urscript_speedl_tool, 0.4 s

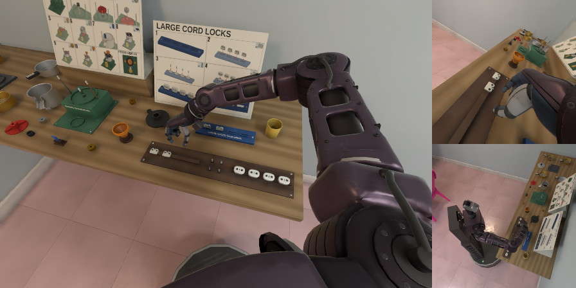R -128 498 364, -8 97 -25, -97 -2 26, 20, tips 12 17 104, 12 62 105, 6 37 62, -8 34 55, -18 33 50. Base. Head -22 54. Camera 552, 0 81 58, 100 0 0

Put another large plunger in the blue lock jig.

speedl(in_tool([0.042, 0.062, 0.035, -0.01, 0.72, -0.01]), a=5)
rq_move(191)
set_thumb([0.000, 0.000, 0.000])
set_index([0.000, 0.000, 0.000])
set_middle([0.000, 0.000, 0.000])
set_ring([0.000, 0.000, 0.000])
set_little([0.000, 0.000, 0.000])
set_base([0.000, 0.000, 0.000])
set_head([0.00, 0.00])
